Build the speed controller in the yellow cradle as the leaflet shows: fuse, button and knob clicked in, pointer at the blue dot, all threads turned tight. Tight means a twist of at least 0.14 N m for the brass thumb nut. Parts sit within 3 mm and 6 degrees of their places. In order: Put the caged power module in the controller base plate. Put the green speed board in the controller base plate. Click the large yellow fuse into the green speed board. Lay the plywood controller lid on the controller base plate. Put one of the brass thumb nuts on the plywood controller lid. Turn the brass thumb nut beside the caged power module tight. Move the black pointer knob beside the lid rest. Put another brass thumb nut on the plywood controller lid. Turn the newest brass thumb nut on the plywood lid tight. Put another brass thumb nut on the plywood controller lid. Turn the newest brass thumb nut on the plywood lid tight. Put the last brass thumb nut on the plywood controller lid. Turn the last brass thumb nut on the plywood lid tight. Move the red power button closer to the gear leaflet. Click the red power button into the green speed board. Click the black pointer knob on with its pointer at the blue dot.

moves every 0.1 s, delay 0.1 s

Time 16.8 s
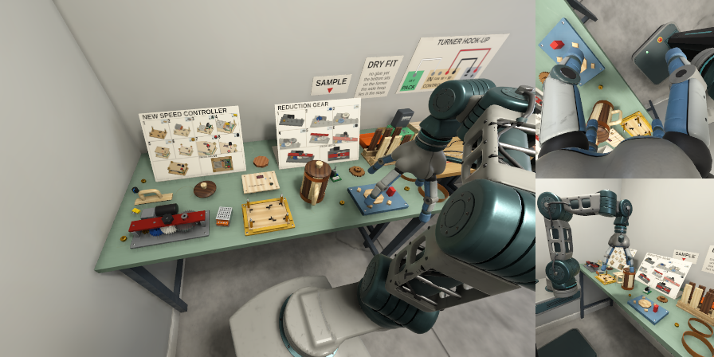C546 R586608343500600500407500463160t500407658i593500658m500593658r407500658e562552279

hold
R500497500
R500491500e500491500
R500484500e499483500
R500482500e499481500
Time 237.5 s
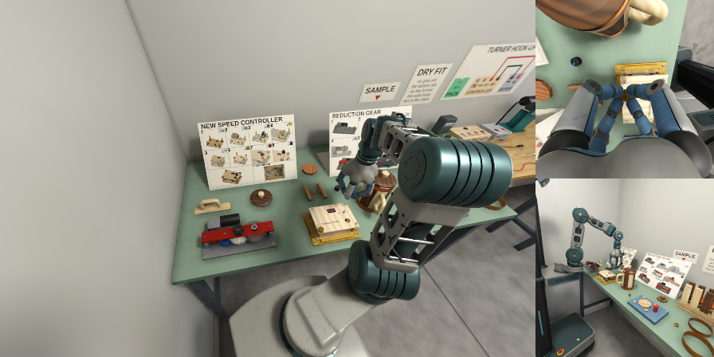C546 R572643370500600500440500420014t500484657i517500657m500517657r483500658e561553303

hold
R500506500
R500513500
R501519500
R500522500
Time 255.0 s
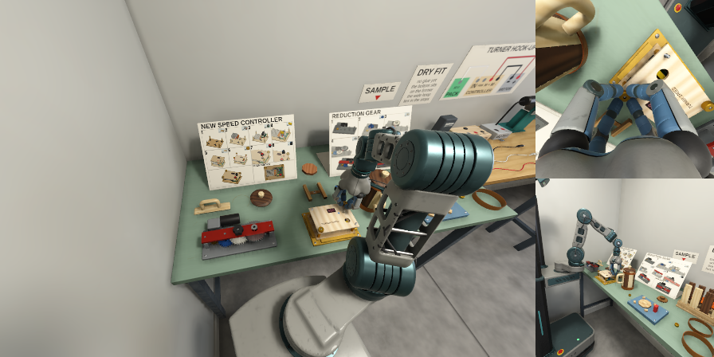C546 R572657370500600501400500494015t500483658i517500658m500518657r482500657e561553310

R500501500499556500500i488500494m500489494r512500494
R500501500499556500500t500509496e498500502
R500501501500556500500t500508496
R500500500500556500500
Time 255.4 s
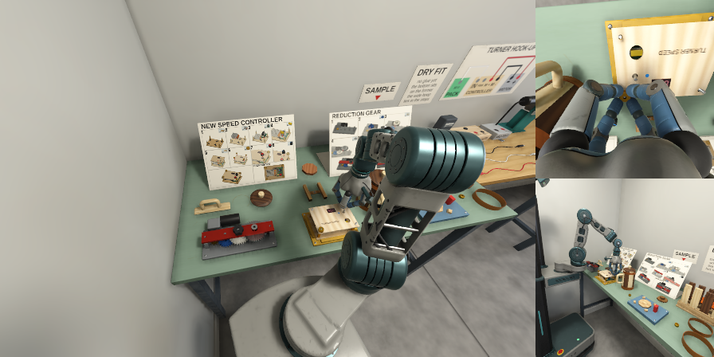C546 R572657370500600500427500569015t500484658i517500657m500517657r483500657e559553311

R500500501500557501500
R500501501500556501500
R500500500500556500500
R500500500500556500500
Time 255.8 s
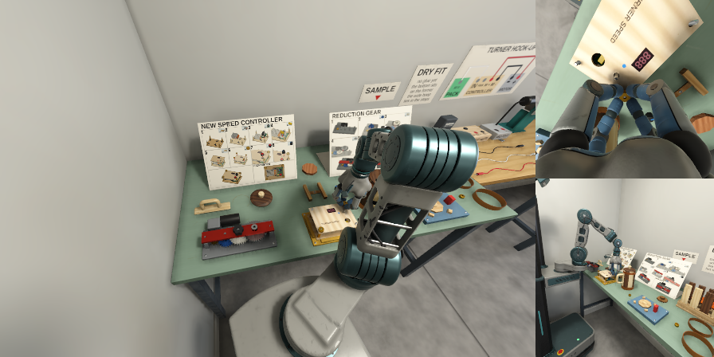C546 R572657370500600500501500600015t500484657i517500657m500518657r483500657e557553312

R501501500500556500500
R501500500500556500500
R501500500500556500500
R500500500500556500500e494500503
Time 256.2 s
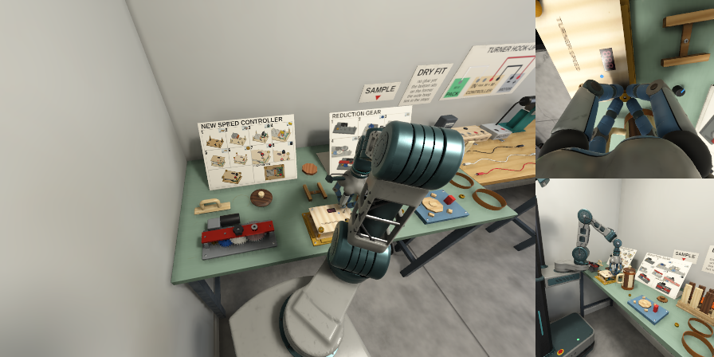C546 R572657370500600500574500567015t500484657i517500657m500518657r483500657e553552313

R500500500500557500500
R500500500500556500500
R500500500500556500500
R500500500500556500500
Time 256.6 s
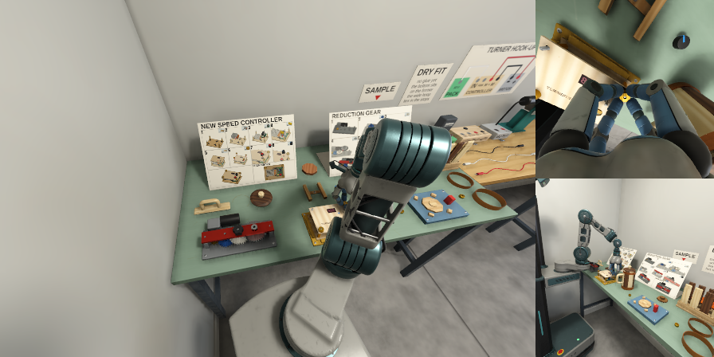C546 R572657370500600500600500491015t500484657i517500657m500518657r483500657e549552314

R500500500500556500500
R500500500500556500500
R500500500500556500500
R500500500500556500500e493500504
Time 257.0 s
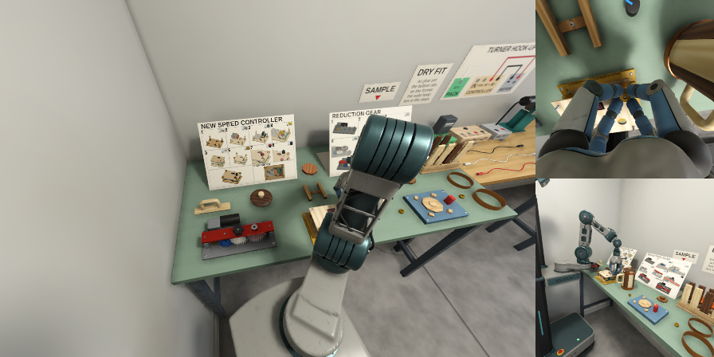C546 R572657370500600500561500420015t500484657i517500657m500518657r483500657e545552317

R499500500500544500500
R499500499500522500500
hold
R500500500
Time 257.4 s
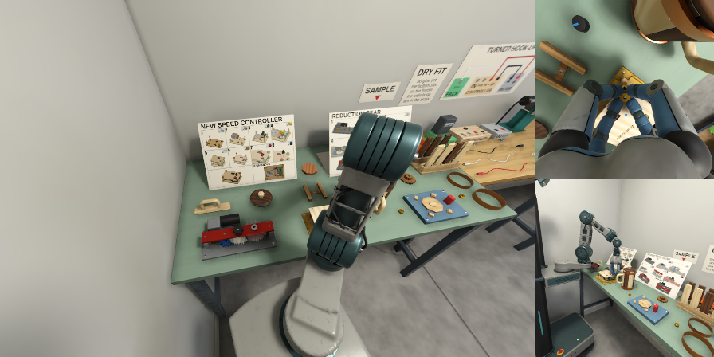C546 R572657370500600501505501400015t500484657i517500657m500518657r483500657e542552318

R500500500
Rt500504498i494500497m500494497r506500497
Rt500499500i501500500m500499500r501500500
Rt500498500i502500500m500502500r498500500
Rt500496500i504500500m500504500r496500500
hold
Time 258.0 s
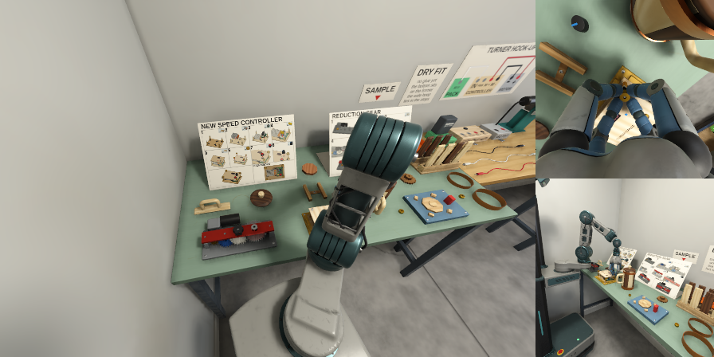C546 R572657370500600500505500400018t500482658i518500658m500519657r482500658e542552318

Rm500503500
Rt500498500i502500500m500501500
hold
R500500500500488500500
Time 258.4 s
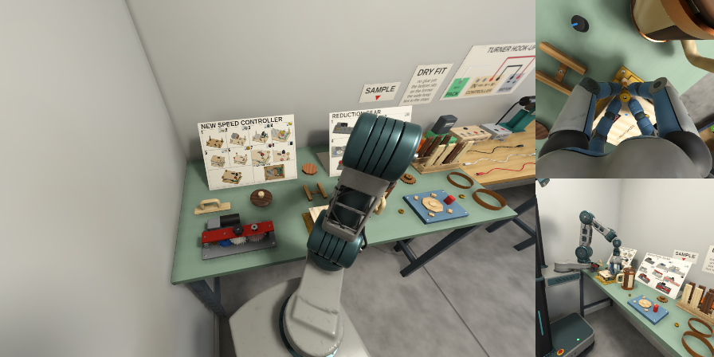C546 R572657370500600500505500400025t500478658i522500658m500522657r478500657e542552318

R500499500500467500500
R500499500500452500500
R500499500500447500500
R500500500500447500500
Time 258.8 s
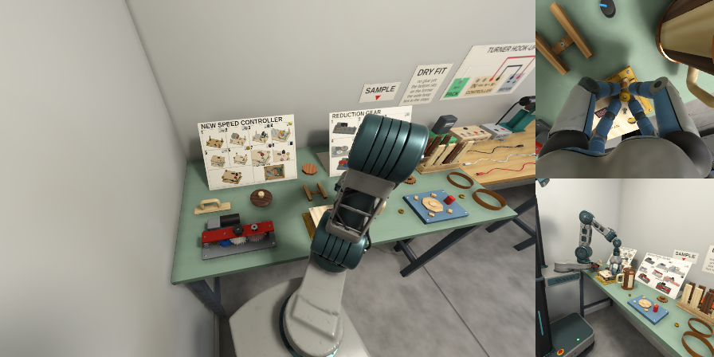C546 R572657370500600500553500415025t500478658i522500658m500522657r478500657e544552317

R500500500500447500500e512500494
R500500500500446500500
R501500500500446500500
R500500500500446500500
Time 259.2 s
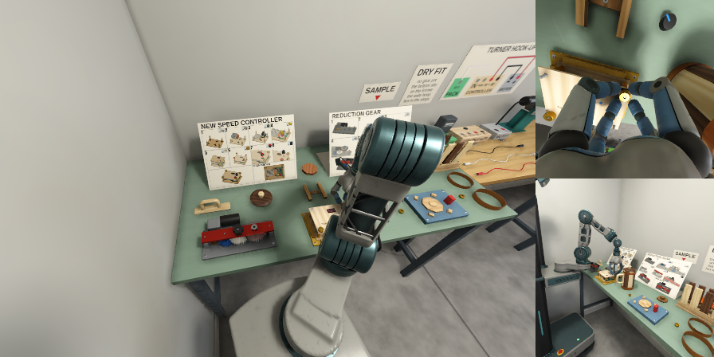C546 R572657370500600500597500477025t500478658i522500658m500522657r478500657e548552315

R500500500500447500500
R500500500500447500500
R500500500500446500500
R500500500500446500500
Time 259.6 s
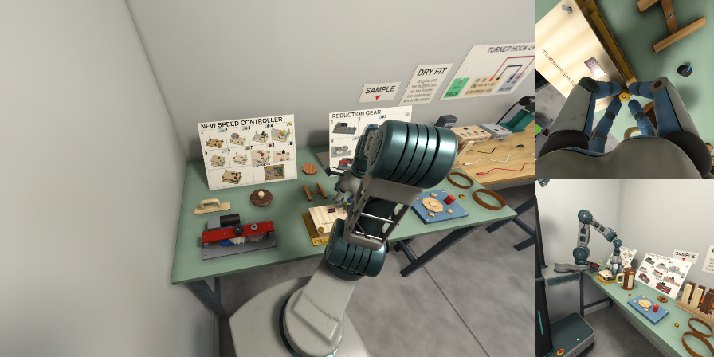C546 R572657370500600500585500553025t500478658i522500658m500522657r478500657e551552313

R500500500500447500500
R500500500500447500500
R500500500500446500500e511501496
R500500500500446500500
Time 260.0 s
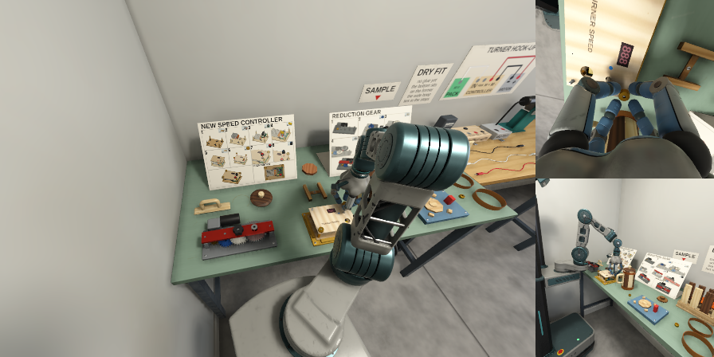C546 R572657370500600500522499598025t500478658i522500658m500522657r478500657e555552312

R500500499500446500500
R500499500500447500500
R500500500500447500500
R500500500500446500500
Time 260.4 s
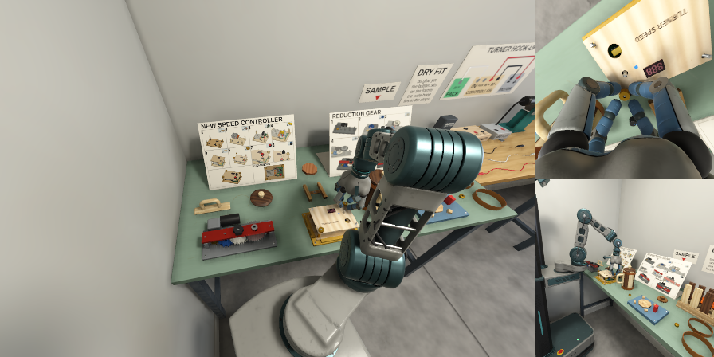C546 R572657370500600501446500584025t500478658i522500658m500522657r478500657e558553311

R500500500500446500500
R500500500500447500500
R500500500500447500500
R500500500500446500500
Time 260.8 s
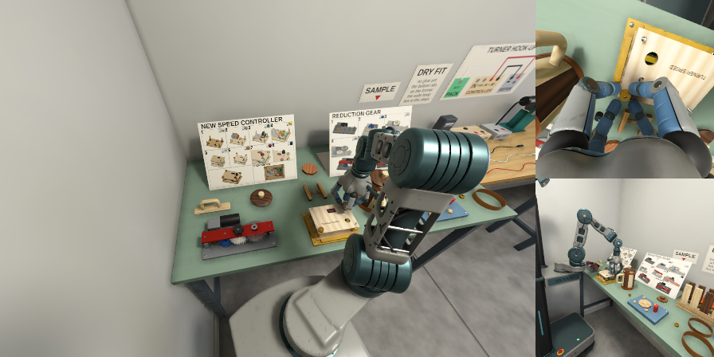C546 R572657370499600500402499521025t500478658i522500658m500522657r478500657e560553310

R499500500500446500500
R500500500501458500500
R500500500501479500500
hold
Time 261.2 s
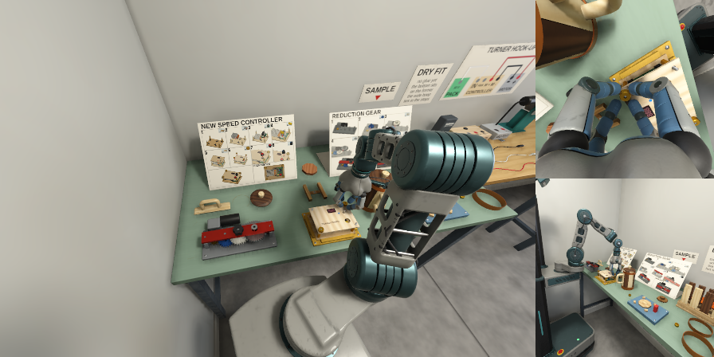C546 R572657370499600500410500456025t500478658i522500658m500522657r478500657e562554310

hold
hold
Rt500505500i495500500m500496501r505500500
hold
R500500499t500505500i495500500m500496500r505500500
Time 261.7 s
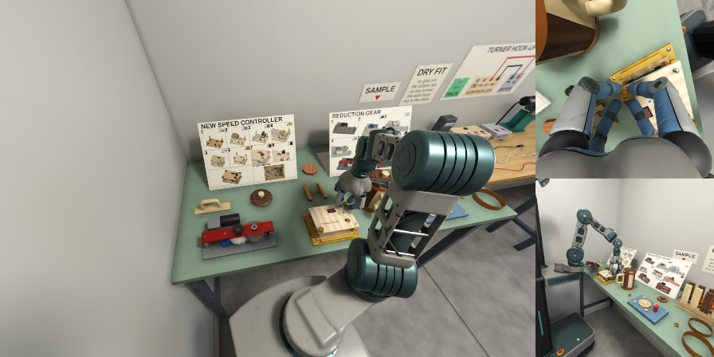C546 R572657370499600500411500455024t500479658i521500658m500522657r479500657e562554310

Rt500503500i499500500m500494500r505500500
Rt500501499i498500499m500499499r501500499
R500500500t500504498i493500497m500494497r506500497
Rt500508496i488500495m500490495r510500495
Ri488500494m500489494r511500494
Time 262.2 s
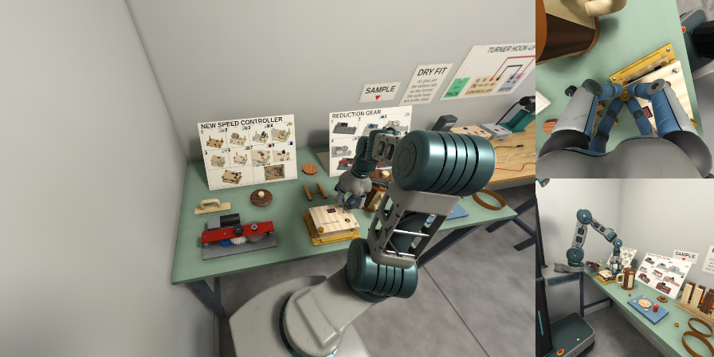C546 R572657370499600500411500455016t500482658i518500658m500518658r483500657e562554309

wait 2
Rr511500495
Rt500508496
R500499500500512500500i488500494m500489495
R500499500500533500500
R500500500500548500500r512500494
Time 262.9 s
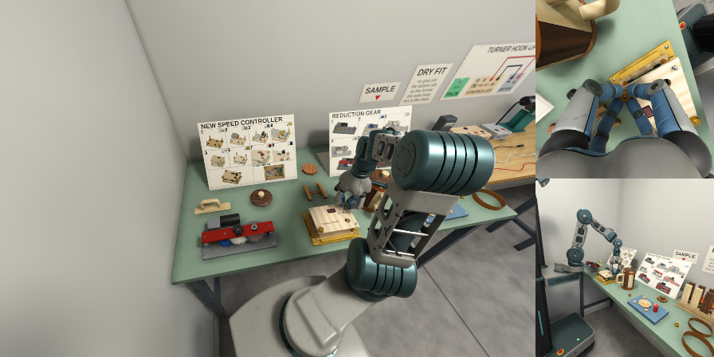C546 R572657370499600500406500467015t500483657i517500657m500517657r483500657e562554310

R500500500500553500500m500488494e499500501
R500500500499553500500
R500500500499554500500
R499500500500554500500
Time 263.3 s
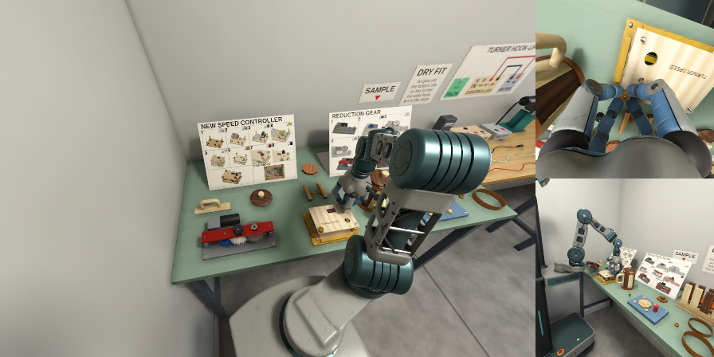C546 R572657370500600500409500542015t500483657i517500657m500517657r483500657e561553310

R499500500500554500500
R500500499500554500500
R500500500500554500500
R500500500500553500500
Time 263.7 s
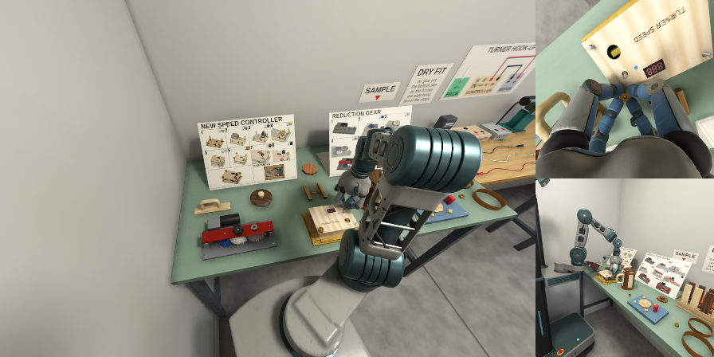C546 R572657370500600500466500594015t500483657i517500657m500517657r483500657e558553311

R500500500500553501500
R500500500500554500500
R500500500500554500500e495500502
R500500500500554500500
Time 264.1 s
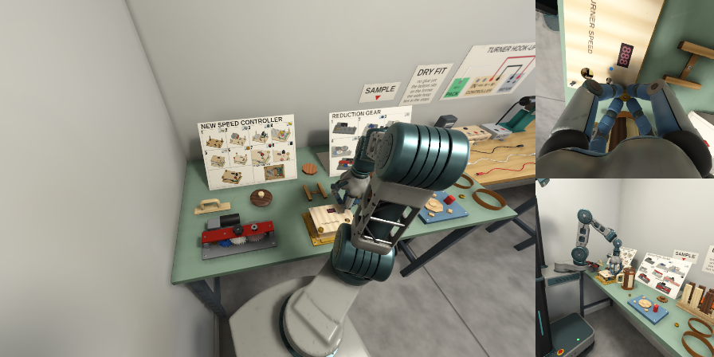C546 R572657370500600500543500590015t500483657i517500657m500517657r483500657e555552312

R501500500500554500500
R500500500500554500500
R500500500500553500500
R500500500500553500500
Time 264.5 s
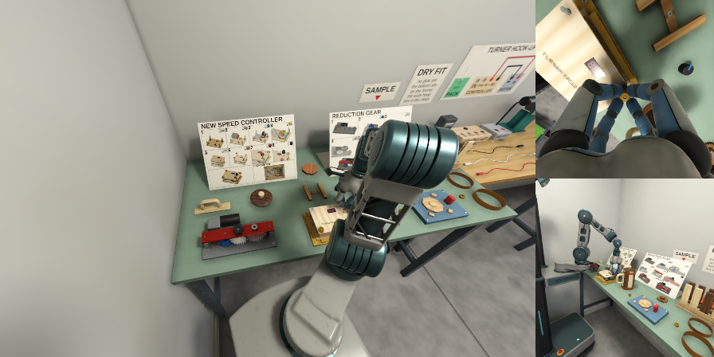C546 R572657370500600500594500533015t500483657i517500657m500517657r484500657e552552313

R500500500500554500500
R500500500500554500500e494500503
R500500500500554500500
R500499500500553500500
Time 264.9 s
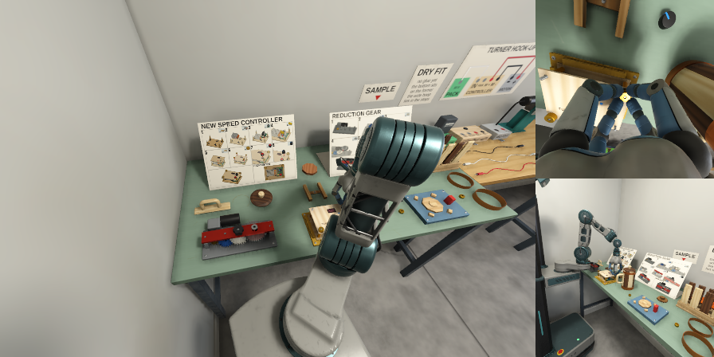C546 R572657370500600500590500457015t500483657i517500657m500517657r484500657e548552315

R500499500500553500500
R500500500500554500500
R500500500500554500500
R500499500500542500500
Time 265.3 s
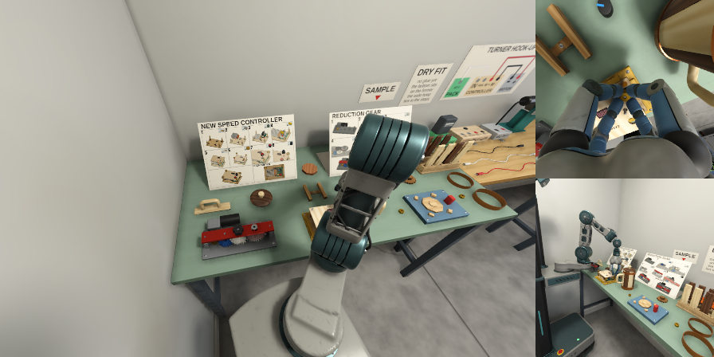C546 R572657370499600500532500405015t500483657i517500657m500517657r484500657e544552317

R500499500500521500500
hold
hold
Rt500506497i491500495m500492496r509500495
R500500500t500502499i497500499m500497499r503500499
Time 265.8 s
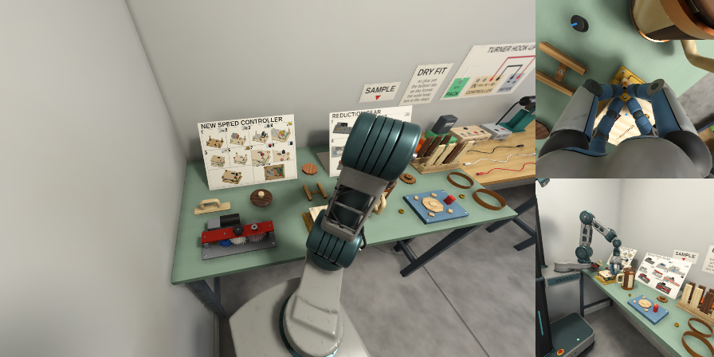C546 R572657370499600500505500400015t500483657i517500657m500517657r483500657e542552318

Rt500499500i501500500m500501500r499500500
Rt500497500i503500500m500503500r497500500
Rt500497500i503500500m500504500r496500500
hold
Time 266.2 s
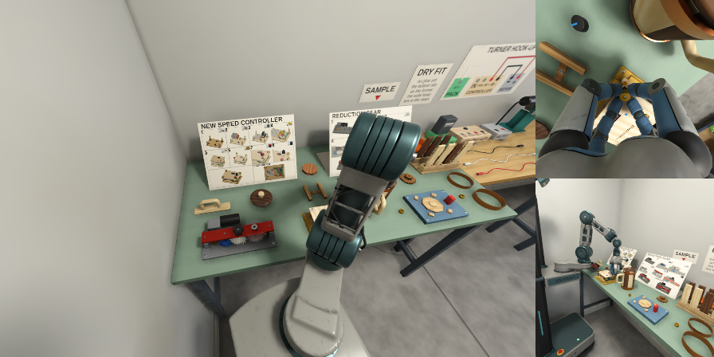C546 R572657370500600500505500400019t500481657i520500658m500520657r481500657e542552318

Rt500498500i502500500m500501500
hold
R500500500500496500500
R500499500500477500500e506500496
R500499500500456500500
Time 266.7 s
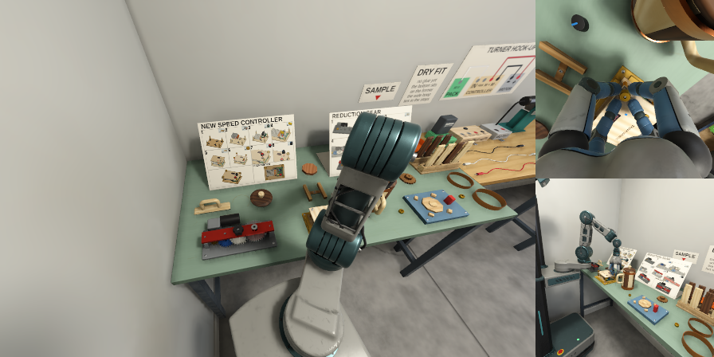C546 R572657370500600500507500400023t500479657i522500658m500521657r479500657e542552318

R500499500500445500500
R499499500500443500500m500501500
R499500500500443500500r499500500
R500500500500443500500t500499500e512500494
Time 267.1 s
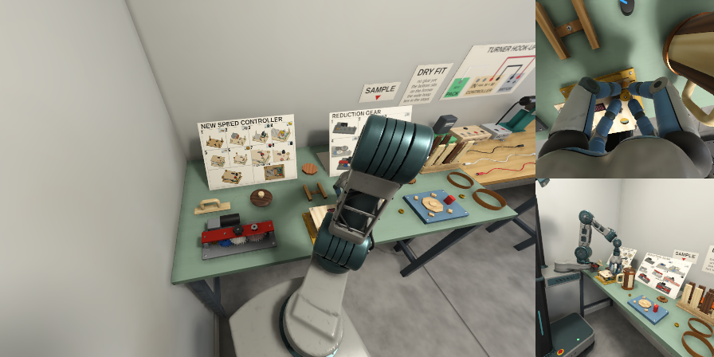C546 R572657370500600500571500430024t500479657i522500658m500521657r479500657e546552316

R501500500500444500500
R501500499500444500500
R500500500500443500500
R499500500500443500500
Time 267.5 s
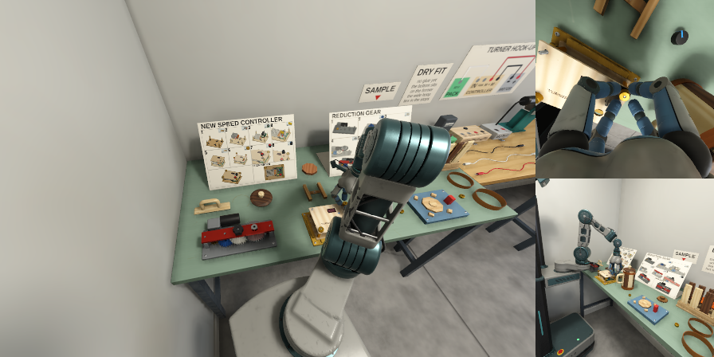C546 R572657370500600500600500505025t500478657i522500658m500522657r478500657e550552314

R500500500500443500500
R500500500500443501500
R500500500500443501500
R500500500500444500500
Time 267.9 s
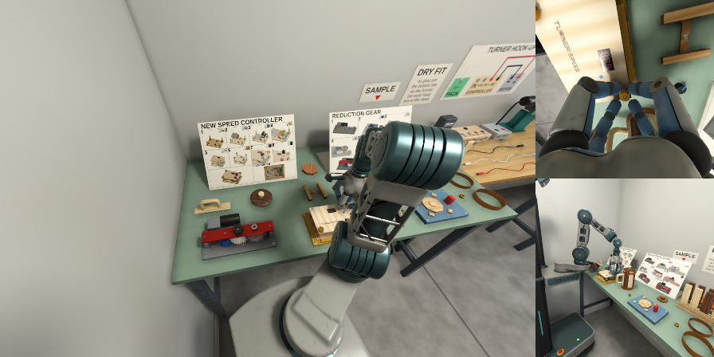C546 R572657370500600500562500578025t500478657i522500658m500522657r478500657e553552312

R500500500500444500500e510501496
R500500500500443500500
R500500500500443500500
R499500500500443500500
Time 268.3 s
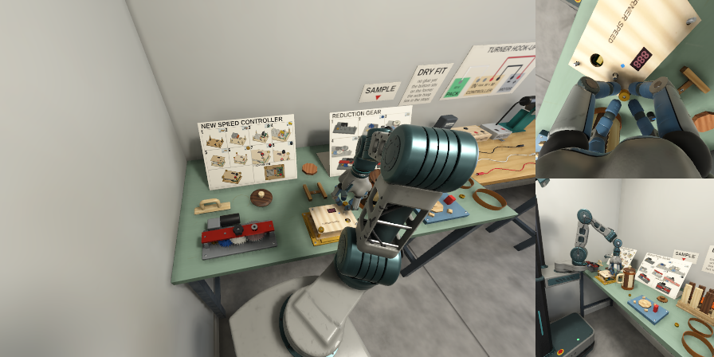C546 R572657370500600500484500599025t500478657i522500658m500522657r478500657e557553311

R500500500500443500500
R501500500501444500500
R500500500501444500500
R499499500500443500500
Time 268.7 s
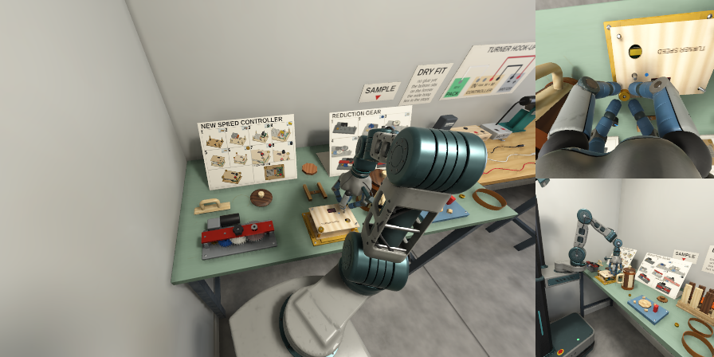C546 R572657370500600500416500555025t500478657i522500658m500522657r478500657e560553310

R500499500500443500500
R500500500500443500500
R500500500501443500500
R500500500501447499500
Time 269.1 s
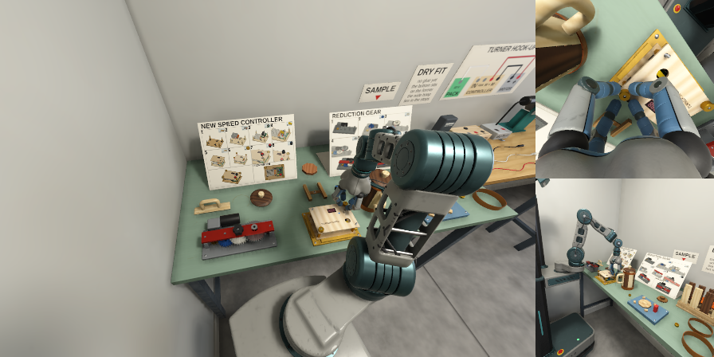C546 R572657370499600500403499474025t500478657i522500658m500522657r478500657e561554310

R500500500500467499500
R500500500500488500500
hold
R500500500500500500500
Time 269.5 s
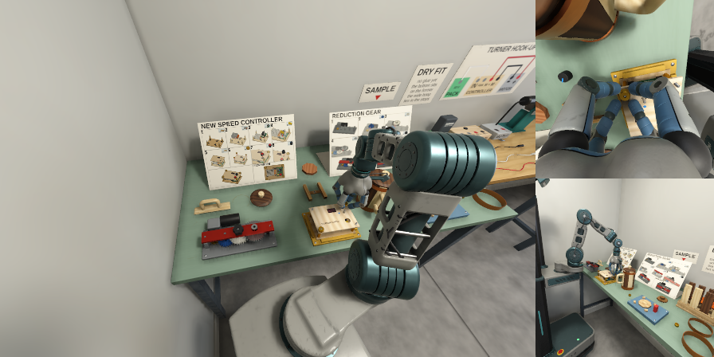C546 R572657370500600500428500431025t500478657i522500658m500522657r478500657e562554309

hold
Rt500505500i495500500m500496500r505500500
hold
Rt500505500i495500500m500496500r505500500
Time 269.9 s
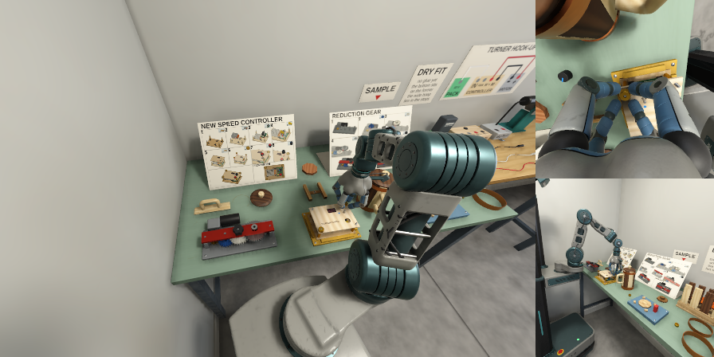C546 R572657370500600500428500430024t500479657i521500658m500522657r479500657e562554309

Rt500505500i499500500m500496500r505500500
Rt500499500m500495500r503500500
Rt500502498i495500497m500497498r503500498
Rt500505497i489500495m500493496r508500496
Rt500507497i489500495m500493495r508500495
R500500500500504500500r508500496
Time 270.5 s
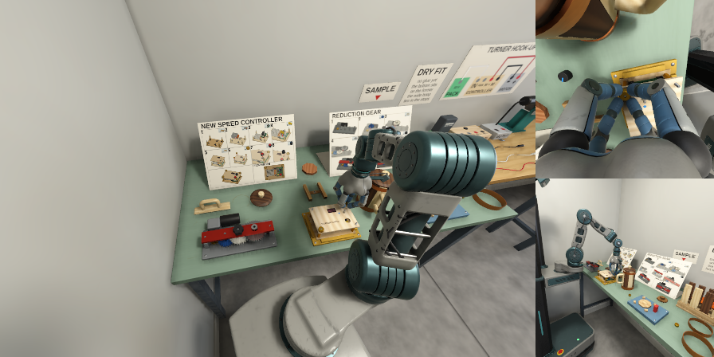C546 R572657370500600500428500431016t500482657i518500658m500517657r483500657e562554309

R500500500500523500500m500493497r508500496
R500500500500544500500m500492497
R500500500500555500500t500506497i489500495r509500495e500499500
R500500500500557500500t500507497i488500495m500490496r510500495
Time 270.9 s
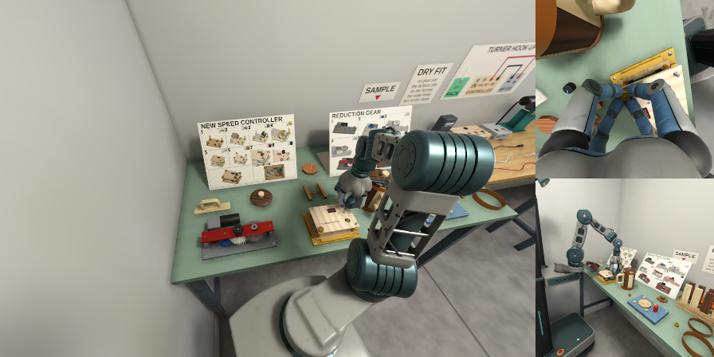C546 R572657370500600500410500457015t500483657i518500657m500517657r484500657e561554310

R500501499500557500500i487500494m500489495r511500495
R499501500500557500500
R499500500500556501500
R500500500500556501500
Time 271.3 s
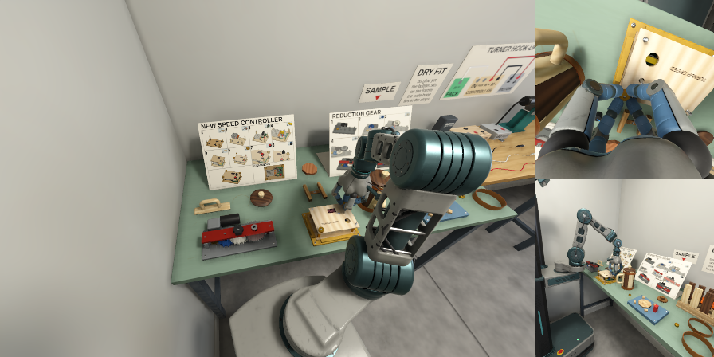C546 R572657370500600501408500538015t500483657i517500657m500517657r484500657e560553310

R500501500499557500500
R499501500499557500500
R499500500500557500500
R499500500500557500500
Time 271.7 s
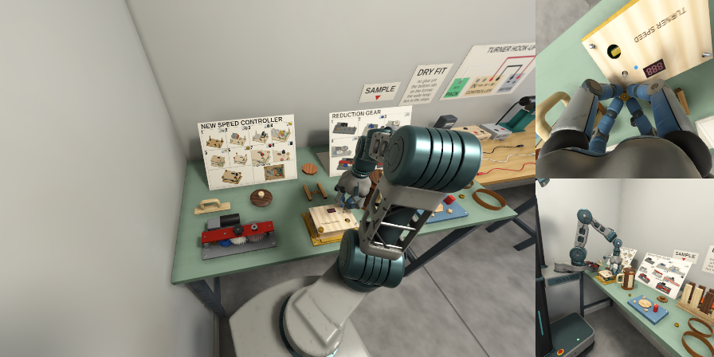C546 R572657370500600500466500594015t500483657i517500657m500517657r483500657e558553311

R500500500500557500500
R500501500500556501500e496500502
R500501500500556500500
R500500500500557500500r512499493
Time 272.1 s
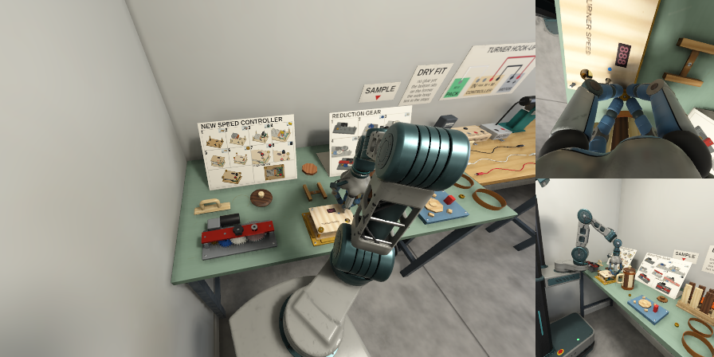C546 R573657370500600500547500588015t500483657i517500657m500517657r483500657e555552312

R500500500500557500500
R500500500500557500500
R500500500500557500500
R500500500500557500500i488499494r511499494e493499503
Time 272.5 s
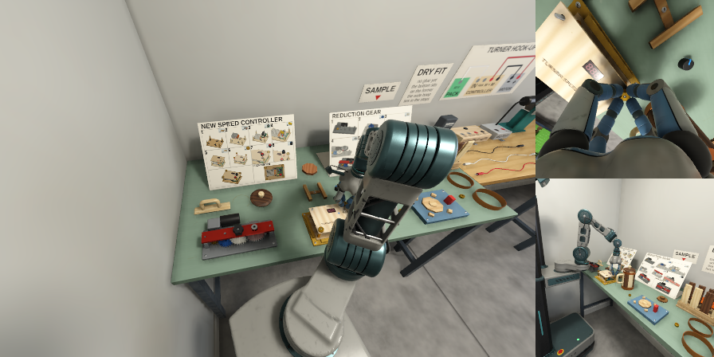C546 R572657370500600500597500525015t500483657i517500657m500517657r484500657e551552314

R500500500500556500500
R500500500500556500500
R500500500500557500500
R500500500500557500500
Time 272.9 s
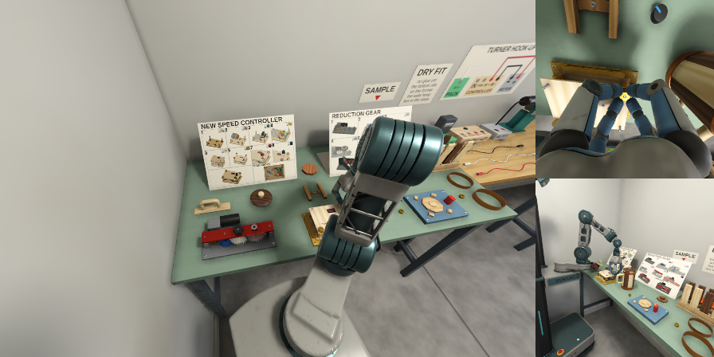C546 R572657370500600500584500445015t500483657i517500657m500517657r484500657e547552315

R500500500500557500500
R500500501500553500500
R500500500500533500500e497500502
R500500500500512500500i488499494m500489494r511499495
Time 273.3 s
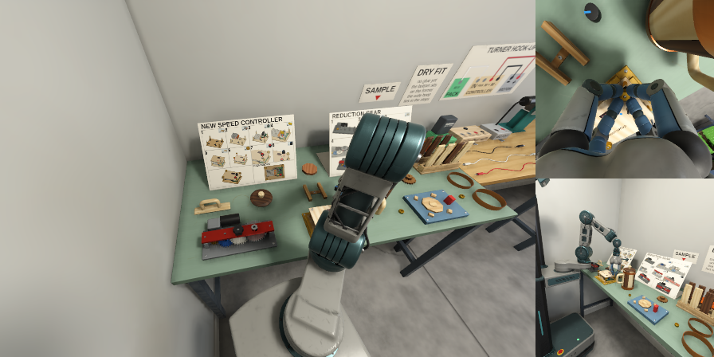C546 R572657370499600500517500401015t500483657i517500657m500517657r484500657e543552318

hold
hold
Rt500506497i491499496m500492496r508499496
Rt500502499i497500499m500497499r503500499
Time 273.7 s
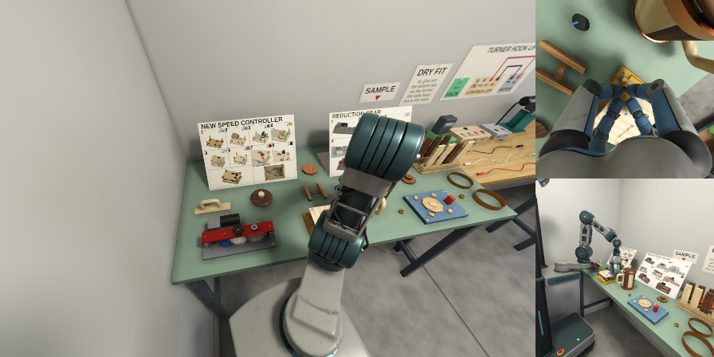C546 R572657370499600500507500400015t500483657i517500658m500517657r483500657e543552318

Rt500499500i501500500m500501500r499500500
Rt500497500i503500500m500503500r497500500
Rt500496500i503500500m500503500r497500500
hold
Ri502500500
Rm500501500r498500500
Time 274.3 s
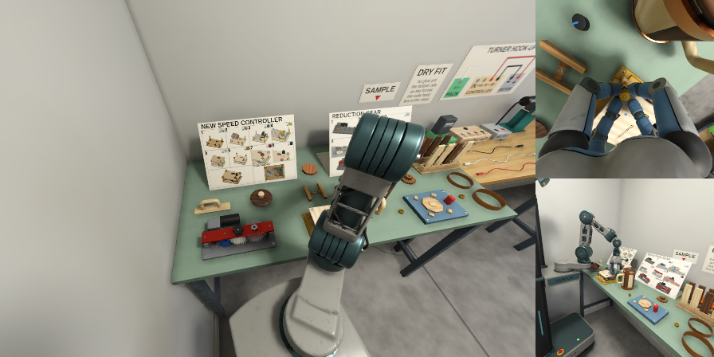C546 R572657370499600500507500400023t500479657i521500658m500520657r480500657e543552318

Rm500501500
hold
R500499500500499500500m500501500
hold
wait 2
